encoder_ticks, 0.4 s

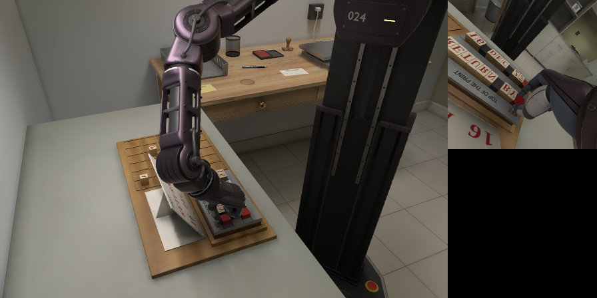R joints 66 27 -114 55 -53 69 49, 426 -148 58, 1 0 -100, -81 58 -1, 9, tips 13 23 104, 13 52 105, 5 38 53, -9 36 47, -18 35 43. Torso joints 821. Base. Camera 874 130 591, -70 -44 -56, -54 84 0
2802,2353,752,2679,1447,2836,2609,9,13,23,104,13,52,105,5,38,53,-9,36,47,-18,35,43,821,0,0,2048

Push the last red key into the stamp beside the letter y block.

2807,2360,750,2694,1444,2833,2617,16,13,19,104,13,56,105,5,38,53,-9,36,47,-18,34,44,821,0,0,2048
